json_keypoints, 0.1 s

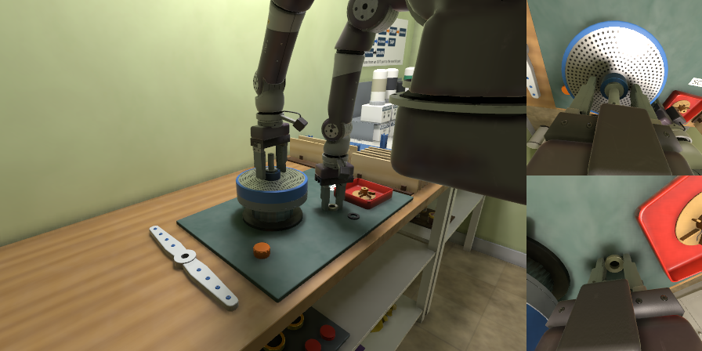R 414 -145 885, 1 0 -100, -50 -86 0, 33. L 509 5 1006, 0 0 -100, -1 -100 0, 64. Base. Camera -6 497 1266, 69 -62 -36, -68 -74 -3
{"right": {"points": [413.5, -144.5, 1004.8, 427.5, -122.3, 884.8, 400.8, -167.9, 884.8]}, "left": {"points": [509.4, 4.7, 1126.1, 508.7, -37.0, 1006.0, 509.3, 47.2, 1006.3]}, "base": [0.0, 0.0, 0.000]}

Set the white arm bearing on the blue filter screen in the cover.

{"right": {"points": [413.7, -144.6, 1004.7, 425.1, -126.7, 884.7, 403.5, -163.7, 884.8]}, "left": {"points": [509.4, 4.2, 1126.2, 508.7, -37.1, 1006.0, 509.3, 46.9, 1006.4]}, "base": [0.1, 0.1, 0.000]}
